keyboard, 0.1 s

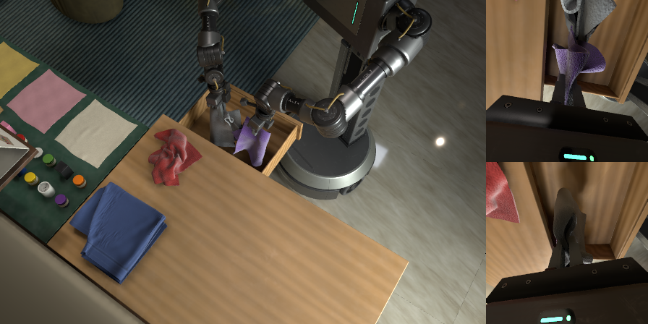R -124 1566 1025, 9 97 -21, 46 15 88, 10. L 10 1566 937, -22 97 -1, 62 15 77, 9. Base. Camera 2482, -2 89 46, 100 3 0

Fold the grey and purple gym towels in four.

R> x4 L> x4
